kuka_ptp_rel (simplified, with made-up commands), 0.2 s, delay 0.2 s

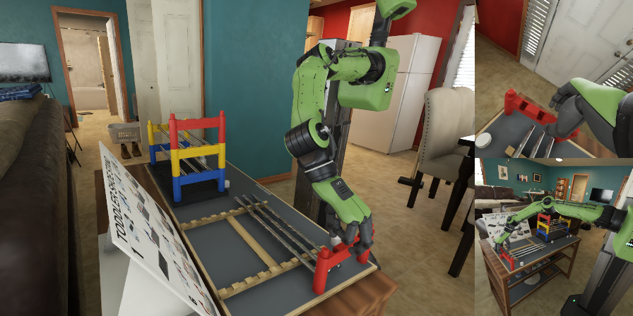R joints -54 96 49 43 105, 352 -687 114, -2 12 -99, 100 -9 -3, 35, tips 15 22 124, 24 71 125, 6 72 126, -10 40 66. Torso joints 672. Base. Camera 532 -1136 441, -72 61 -34, 64 77 3

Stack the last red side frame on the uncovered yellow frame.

PTP_REL {A1 0.03, A2 -0.64, A3 2.58, A4 -4.56, A5 -2.08}
GRIP(26.0)
SET_thumb({thumb_x 0.1, thumb_y -0.1, thumb_z 0.0})
SET_index({index_x 0.0, index_y -1.4, index_z 0.0})
SET_middle({middle_x 0.0, middle_y -1.4, middle_z 0.0})
SET_ring({ring_x 0.0, ring_y 0.0, ring_z 1.5})
